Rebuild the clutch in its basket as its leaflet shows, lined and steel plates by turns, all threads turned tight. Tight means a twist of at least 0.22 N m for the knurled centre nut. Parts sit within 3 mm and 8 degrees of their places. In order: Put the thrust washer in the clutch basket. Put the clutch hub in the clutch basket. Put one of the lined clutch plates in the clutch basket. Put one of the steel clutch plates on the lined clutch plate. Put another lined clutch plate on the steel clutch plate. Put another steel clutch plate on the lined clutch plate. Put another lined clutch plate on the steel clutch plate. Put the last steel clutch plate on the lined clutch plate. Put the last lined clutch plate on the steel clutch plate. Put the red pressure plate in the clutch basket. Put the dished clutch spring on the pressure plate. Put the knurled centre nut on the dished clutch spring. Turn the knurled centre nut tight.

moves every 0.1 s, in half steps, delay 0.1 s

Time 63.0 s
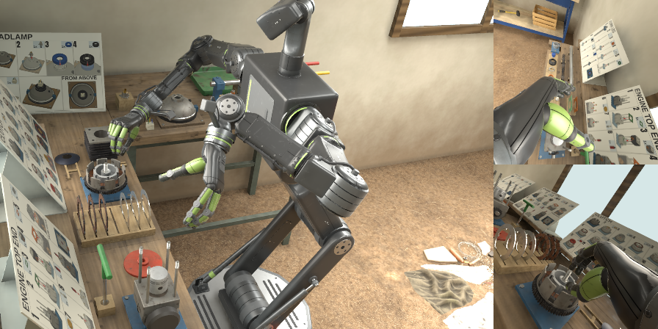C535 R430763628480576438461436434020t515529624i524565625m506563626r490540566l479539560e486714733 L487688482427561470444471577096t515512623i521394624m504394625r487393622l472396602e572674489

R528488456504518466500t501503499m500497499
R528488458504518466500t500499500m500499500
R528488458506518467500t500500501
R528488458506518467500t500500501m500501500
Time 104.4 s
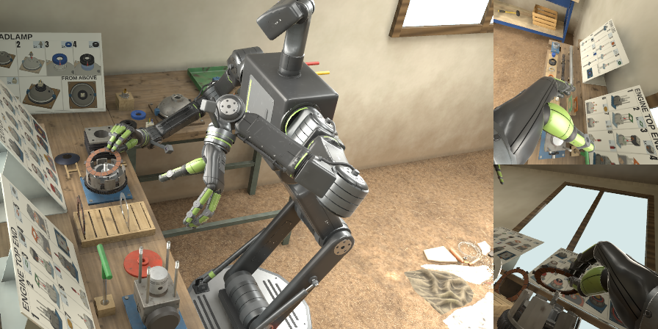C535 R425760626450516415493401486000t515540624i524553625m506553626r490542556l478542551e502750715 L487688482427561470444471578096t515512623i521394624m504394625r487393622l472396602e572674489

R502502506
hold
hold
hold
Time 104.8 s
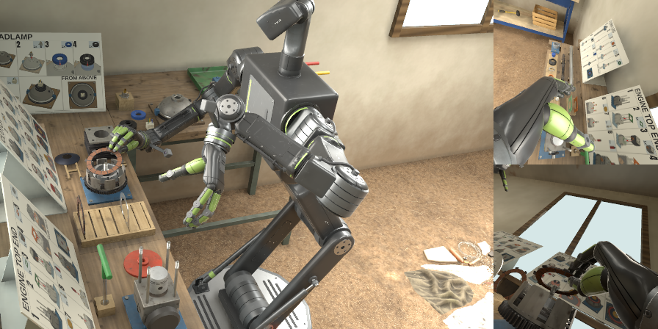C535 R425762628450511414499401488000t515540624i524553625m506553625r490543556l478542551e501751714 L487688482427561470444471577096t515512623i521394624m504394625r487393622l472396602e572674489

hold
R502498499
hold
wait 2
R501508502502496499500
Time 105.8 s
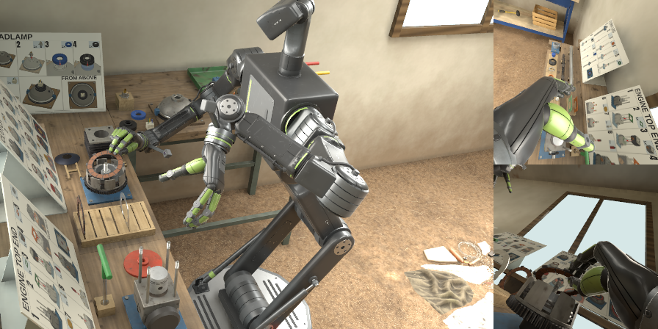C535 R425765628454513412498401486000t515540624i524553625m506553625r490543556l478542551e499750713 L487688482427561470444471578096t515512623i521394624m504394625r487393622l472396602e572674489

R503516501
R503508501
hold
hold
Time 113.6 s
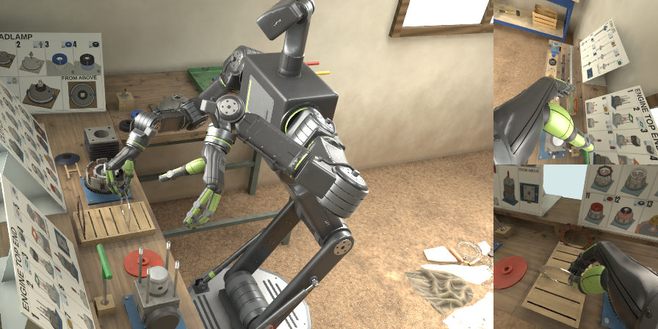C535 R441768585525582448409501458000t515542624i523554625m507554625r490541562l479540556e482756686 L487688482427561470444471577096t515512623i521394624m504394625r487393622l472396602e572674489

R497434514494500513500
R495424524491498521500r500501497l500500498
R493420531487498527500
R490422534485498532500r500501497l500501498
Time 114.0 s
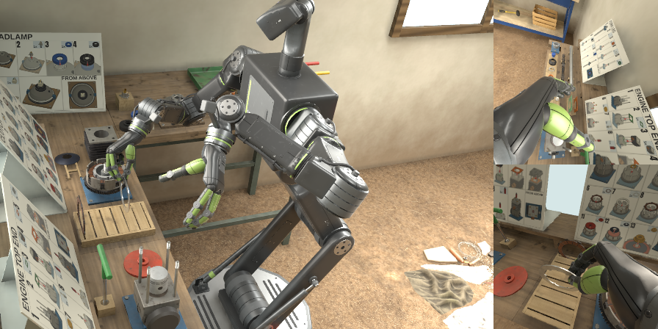C535 R440754588516582445410489458000t515542624i523554625m507554625r490541559l479540554e480754688 L487688482427561470444471577096t515512623i521394624m504394625r487393622l472396602e572674489

R491442536486496534500
R492462533486494534500
R494482533485492532500r500501499l500501499
R492494533483490533500
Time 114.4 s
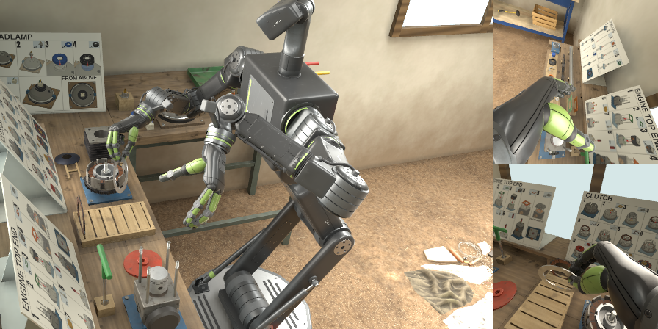C535 R437743595497577436417463458000t515542624i523554625m507554625r490542557l478541552e483751698 L487688482427561470444471577096t515512623i521394624m504394625r487393622l472396602e572674489

R493502535482490535500
R493508535483492533500
R495512535483494533500
R492514533481496534500
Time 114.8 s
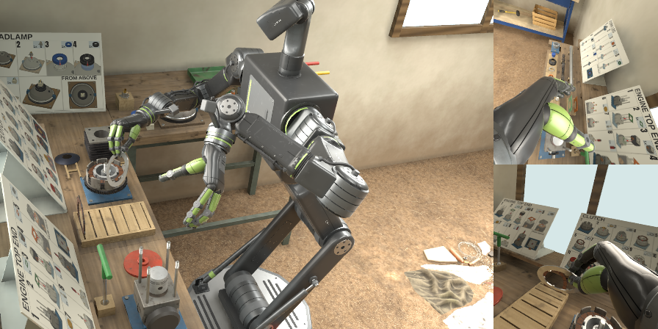C535 R435744601484566427432439459000t515542624i523554625m507554625r490542556l478542551e491748711 L487688482427561470444471578096t515512623i521394624m504394625r487393622l472396602e572674489

R493514531481496534500
R493516531481498534500
R494516533483500533500
R494516533483504533500
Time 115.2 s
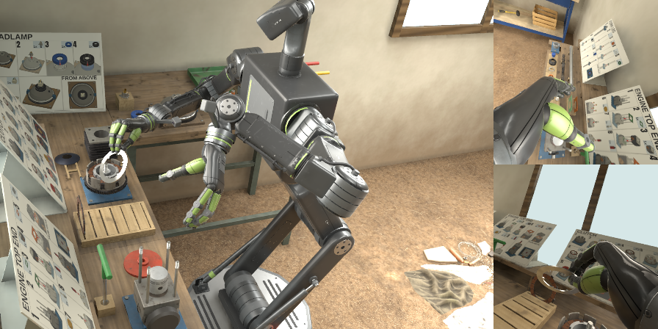C535 R432747608470550419450419468000t515542624i523554625m507554625r490542556l478542551e498746718 L487688482427561470444471578096t515512623i521394624m504394625r487393622l472396602e572674489

R494518533483504533500
R494522533483504533500
R491524536484504535500
R490530539484504535500
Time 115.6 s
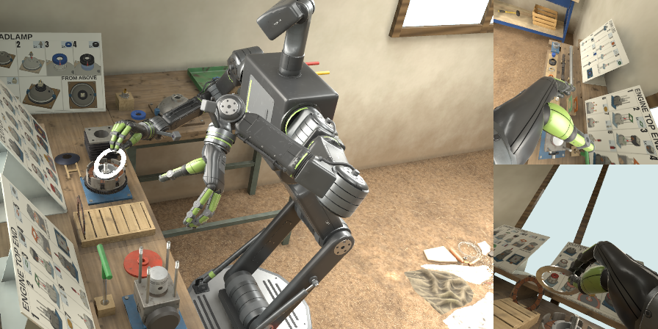C535 R429751615457531415471406480000t515542624i523554625m507554625r490542556l478542551e503748718 L487688482427561470444471578096t515512623i521394624m504394625r487393622l472396602e572674489

R487536542484504535500
R486540545485502532500
R486536540486500529500
R489530532488498524500
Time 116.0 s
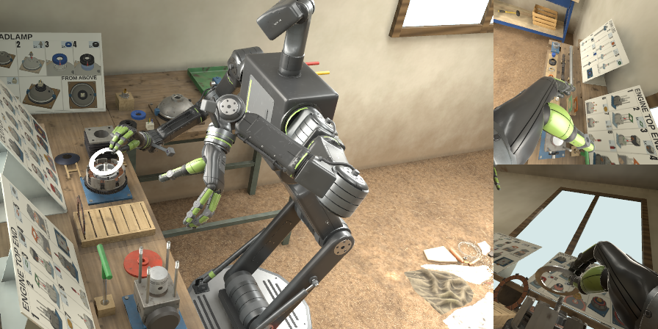C535 R426759624450510414495401491000t515542624i523555625m507554625r490542556l478542551e504752713 L487688482427561470444471578096t515512623i521394624m504394625r487393622l472396602e572674489

R495516519
R499504507498500505500
hold
R502496499500500500500
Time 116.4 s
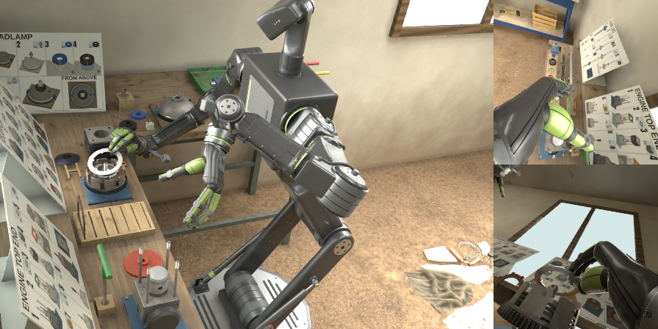C535 R425762627450502414504400496000t515542624i523555625m507554625r490542556l478542551e501754708 L487688482427561470444471577096t515512623i521394624m504394625r487393622l472396602e572674489

hold
R501498502
hold
R502508504506502498500
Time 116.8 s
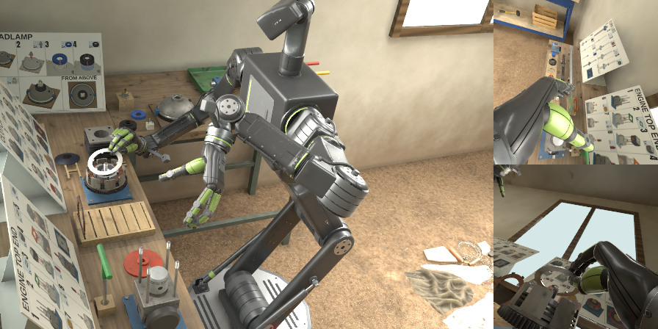C535 R425762627450502414504400495000t515542624i523555625m507554625r490542556l478542551e501754708 L487688482427561470444471577096t515512623i521394624m504394625r487393622l472396602e572674489

R502516504509502496500
R502518504507502497500
R503516501
R503516501
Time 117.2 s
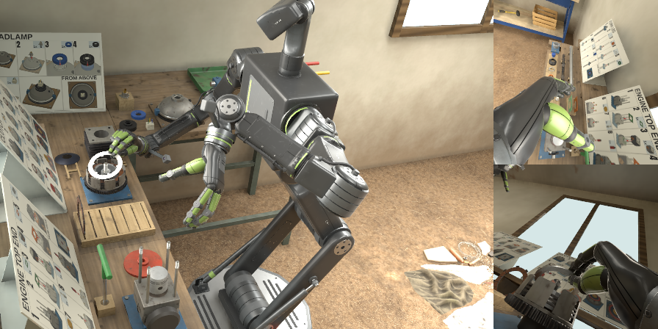C535 R425766628449507415501400490000t515542624i523555625m507554625r490542556l478542551e501754709 L487688482427561470444471577096t515512623i521394624m504394625r487393622l472396602e572674489

R503516501
hold
Rt501510497i499495498m499494498
R500500500t500503499i500498499m500498499
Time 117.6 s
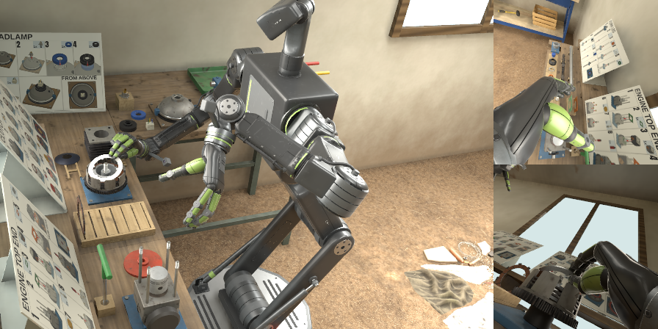C535 R425768628449507415501400491000t515543624i523555625m507554625r490542556l478542551e501755708 L487688482427561470444471577096t515512623i521394624m504394625r487393622l472396602e572674489

Rt500499500i500501500m500501500
Rt500496500i500503500m500503499
Rm500503499
hold
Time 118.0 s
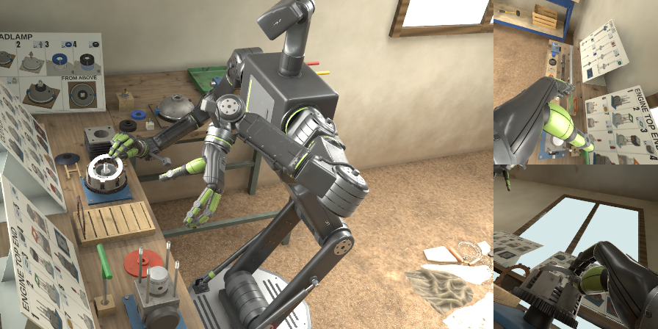C535 R425768628449507415502400491000t515542624i524558626m507558626r490542556l478542551e501755708 L487688482427561470444471578096t515512623i521394624m504394625r487393622l472396602e572674489

Rt500495501i500501500
Rt500494501
R502502504t500493501
R505500511t500492502i500498500
R509500522t499491502
R514498533
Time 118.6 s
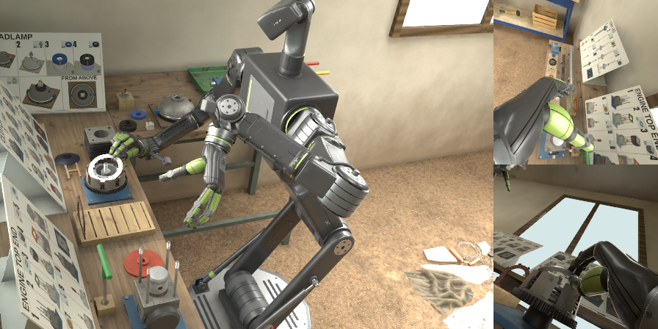C535 R425768628449508415501400490004t515540623i524559626m507559625r490542556l478542551e502754709 L487688482427561470444471577096t515512623i521394624m504394625r487393622l472396602e572674489

R516496539t500495501
R511496526t500497500
Rt500501500i500501500m500499500r500498503l500499501
R501498502r500498506l501497503
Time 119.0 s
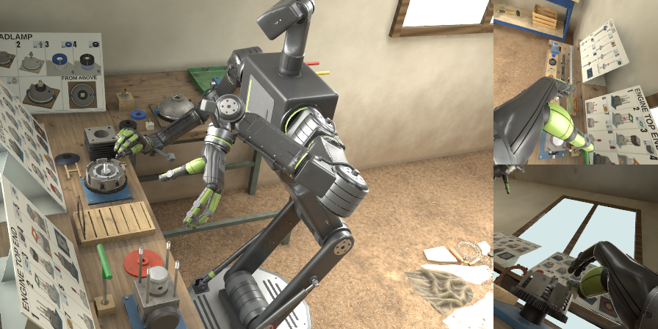C535 R428768635449508415501400490010t515533625i523557625m507559625r490542556l478542551e504752713 L487688482427561470444471578096t515512623i521394624m504394625r487393622l472396602e572674489

Rr500500505l500499503
R500494500r500500503l501499506
R500470500t500501500r500500502
R499446498t500498500i500503500m499503500r500500502l501499504
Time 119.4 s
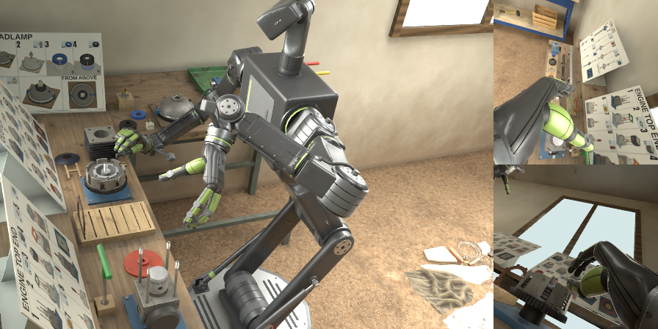C535 R427768635449507415501400491008t515535625i524558626m507558625r490541562l478540555e504752713 L487688482427561470444471577096t515512623i521394624m504394625r487393622l472396602e572674489

R494434490502500495500r500500502l500500502
R482430477503502490500r500500502l500500501
R467432455506504483500m500501500r500500502
R452436435509506475500
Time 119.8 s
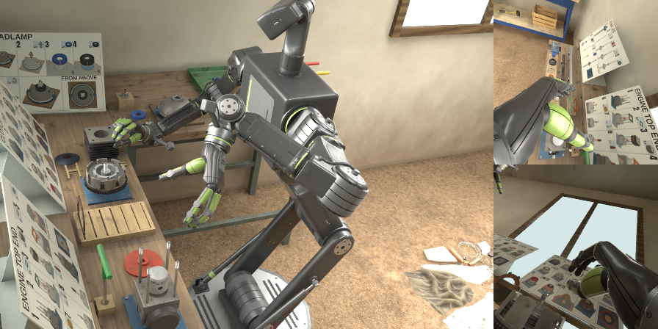C535 R425755632449511415498401489012t515533625i524561625m506561625r490541564l479539559e504748718 L487688482427561470444471578096t515512623i521394624m504394625r487393622l472396602e572674489

R445442423510506472500r500499501
R445450417511508469500
R449462413512508467500
R452474409514510464500
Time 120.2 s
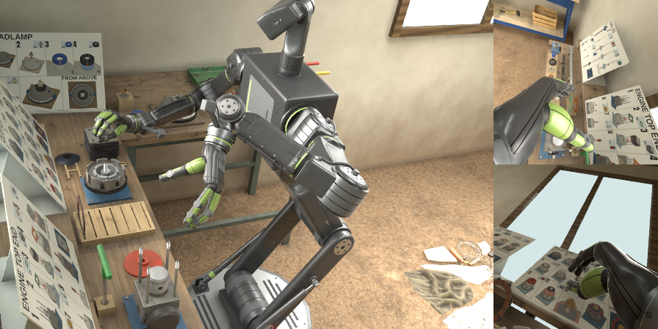C535 R414743617449527418477404482013t515533625i524561626m506561625r490540566l479539559e496748714 L487688482427561470444471577096t515512623i521394624m504394625r487393622l472396602e572674489

R458484407516510465500
R464490407516510465500
R471494408517508467500
R476494408519508466500
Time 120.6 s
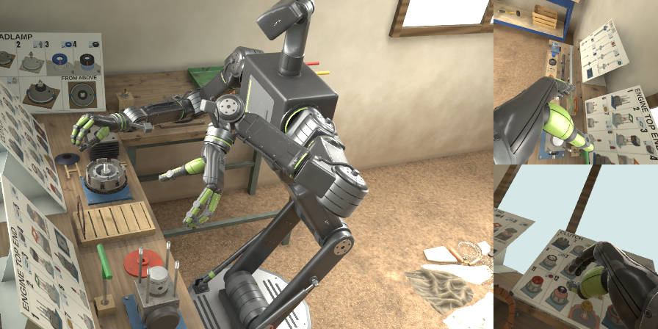C535 R405740597454549426452416474013t515533625i524561626m506561625r490540566l479539559e485754697 L487688482427561470444471577096t515512623i521394624m504394625r487393622l472396602e572674489

R484494412519508466500e453500394
R490494416520508468500
R496494422523506471500
R502494426525504472500
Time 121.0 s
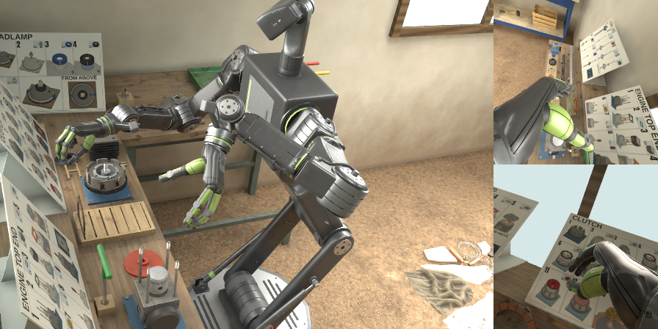C535 R402740578465569436432434466013t515533625i524561626m506561625r490540566l479539559e475754675 L487688482427561470444471577096t515512623i521394624m504394625r487393622l472396602e572674489

R506494435528504473500
R511492442529502475500e452446429
R515492451531502476500e444432447
R517494463533502480500e446426457
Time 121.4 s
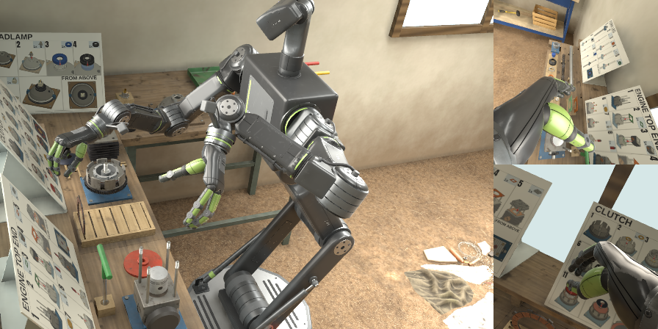C535 R403740563480586452421457457013t515533625i524561626m506561625r490540566l479539559e466746657 L487688482427561470444471577096t515512623i521394624m504394625r487393622l472396602e572674489

R522494474534504484500e461436453
R524496484534504488500
R526502489535506490500
R526510496536508492500
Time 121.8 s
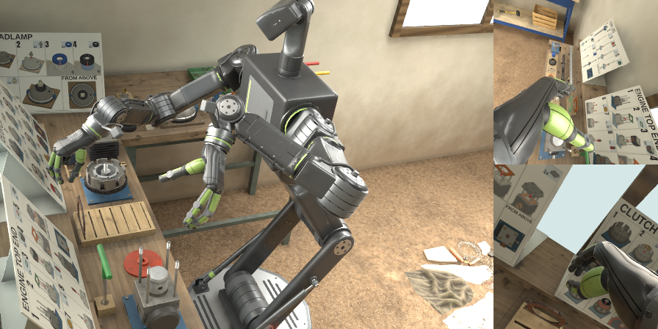C535 R408741557490597476416479451013t515533625i524561626m506561625r490540566l479539559e457732647 L487688482427561470444471577096t515512623i521394624m504394625r487393622l472396602e572675489

R528520504537510496500
R526528511536510498500
R524538516530512501500
R518546518524512501500
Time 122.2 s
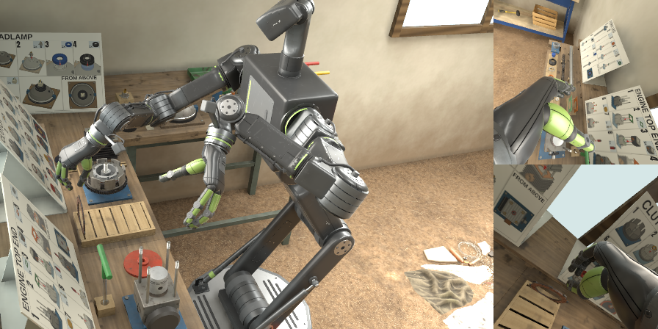C535 R414745558493600504412496453013t515533625i524561626m506561625r490540566l479539559e458727638 L487688482427561470444471577096t515512623i521394624m504394625r487393622l472396602e572674489

R510548515515508500500
R503542512
R501526508
hold
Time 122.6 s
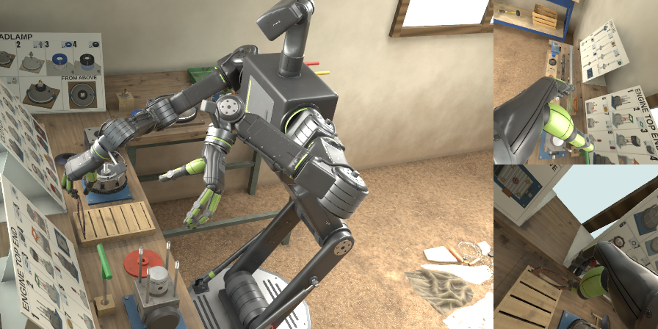C535 R416755561493598516409501459013t515533625i524561626m506561625r490540566l479539559e460730636 L487688482427561470444471577096t515512623i521394624m504394625r487393622l472396602e572674489

hold
hold
R502512504
R500528506
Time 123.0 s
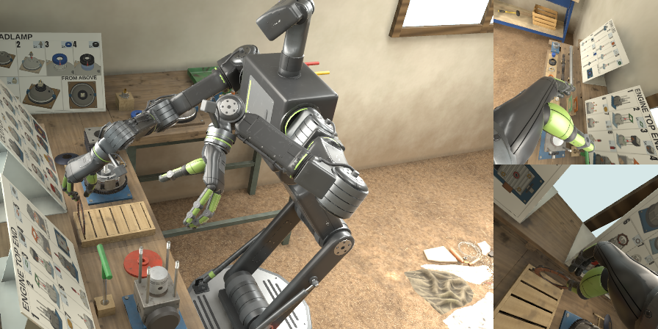C535 R416757561493599516409501459013t515533625i524561626m506561625r490540566l479539559e460730637 L487688482427561470444471577096t515512623i521394624m504394625r487393622l472396602e572674489

R501536508
R500530506
R500518504
hold
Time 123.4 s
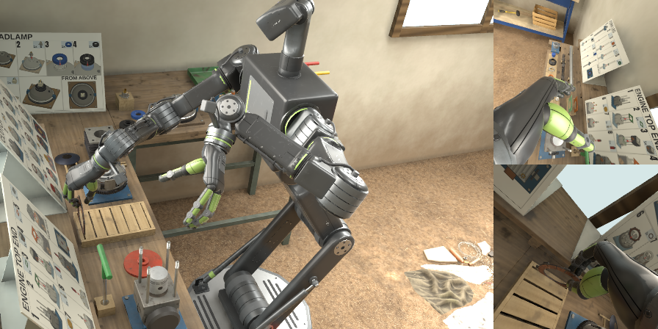C535 R416764562494599516409501459013t515533625i524561626m506561625r490540566l479539559e461733638 L487688482427561470444471577096t515512623i521394624m504394625r487393622l472396602e572674489

hold
Rt500506500i500495500m500495500
hold
Rt500506500i500494500m500495500
Rt500506500i500494500m500495500
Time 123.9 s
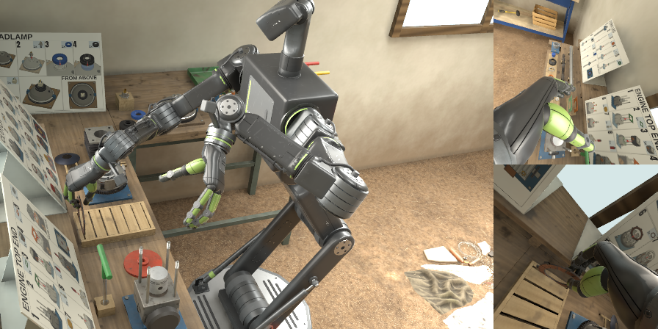C535 R416764562494599516409501459006t515537625i524558626m506558625r490540566l479539559e462734638 L487688482427561470444471577096t515512623i521394624m504394625r487393622l472396602e572674489

Ri500494500m500495500
Rt500502499i500499499m500497500
Rt501508497i499497498m500498498
Rt502515494i498495497m500497497r500500498l500500498
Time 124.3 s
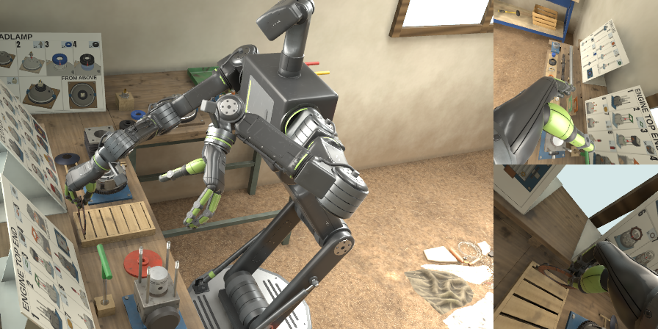C535 R416764562493599516409501459000t515538626i524554626m506554626r490540566l479539559e462734638 L487688482427561470444471577096t515512623i521394624m504394625r487393622l472396602e572674489

Rt502518493i498492497m499495496r500500497l501500497
R502494504t502516494m499493497
R502474504r500500497l501501497
R501452508499498503500m500493497r500500497e486480503
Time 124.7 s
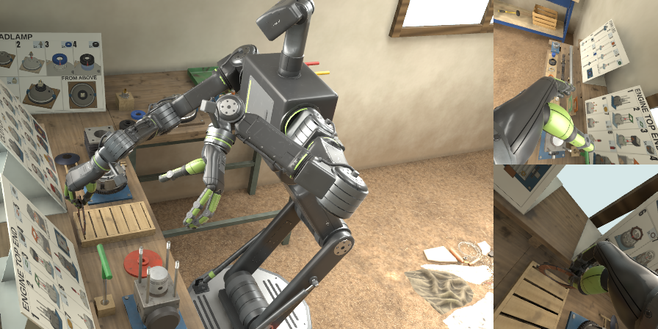C535 R416764562494599516409501459000t515541624i524554626m506555625r491540563l479539557e462734638 L487688482427561470444471577096t515512623i521394624m504394625r487393622l472396602e572674489

R505432522491494510500l500500498e480488532
R509422537484490515500r500500497l500500498
R510418550480486519500
R510424552476482521500
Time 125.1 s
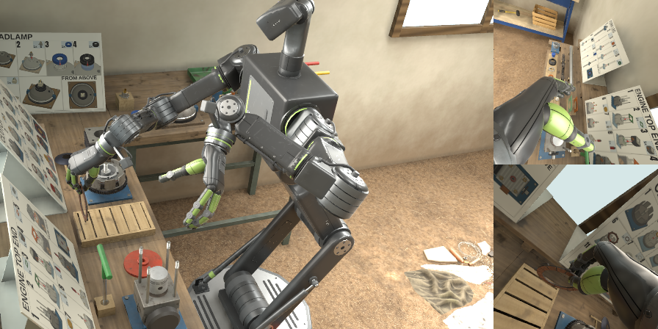C535 R416751566486599509411492455000t515541624i524554626m507555625r491540560l479540554e458732645 L487688482427561470444471577096t515512623i521394624m504394625r487393622l472396602e572674489

R510444552476478521500r499501498l500501498
R509470548478476520500
R507488545479474517500
R507496543478472515500r500501499l500501499
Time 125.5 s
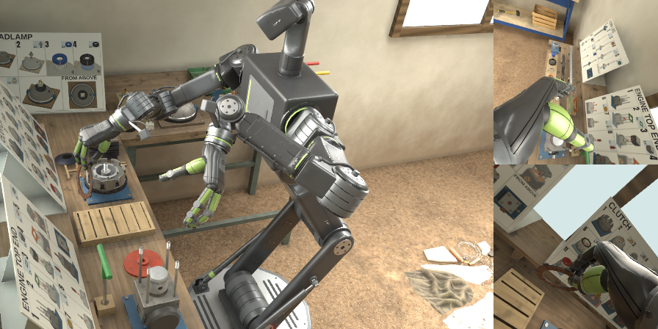C535 R418739576471595489422470445000t515541624i524554626m507555625r490540558l479541552e457736664 L487688482427561470444471578096t515512623i521394624m504394625r487393622l472396602e572674489

R507502543478472515500
R507508545478472515500
R507512545476472516500r500502499
R507516545474472515500
